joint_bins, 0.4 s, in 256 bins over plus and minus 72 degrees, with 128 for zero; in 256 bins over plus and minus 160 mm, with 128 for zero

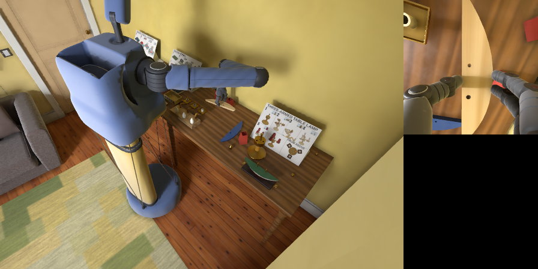R joints 86 51 -107 112 -72 -12 147, 682 -320 916, 2 0 -100, 100 5 2, 53, tips 0 -26 176, 15 48 178, -15 50 178. Torso joints 853. Base. Camera -588 -1024 2082, 55 39 -74, 58 -82 0

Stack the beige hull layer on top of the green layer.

134 141 127 140 124 130 90 64 128 128 128 128 128 128 128 128 128 132 128 128 128
